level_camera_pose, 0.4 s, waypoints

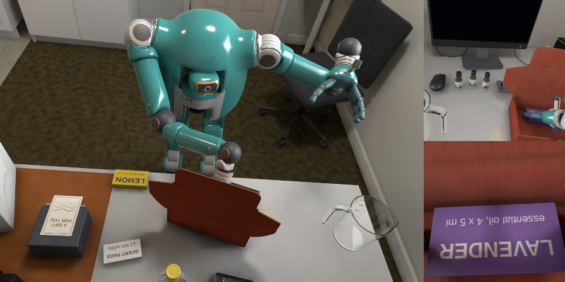R 111 961 479, -18 78 -60, -96 0 28, 126, tips 0 -75 145, 12 74 146, -12 74 146. L 443 596 675, -30 29 -91, -95 -12 28, 126, tips 0 75 145, 12 -74 147, -12 -74 147. Base. Camera 991, 9 76 65, 99 -12 0
R528740370482578440404500528126t500500500i500500500m500500500 L611649419470529409405488528126t500500500i500500500m500500500 B500500500

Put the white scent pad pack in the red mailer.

R527730372482578440404500528125t500503501i500497501m500497501
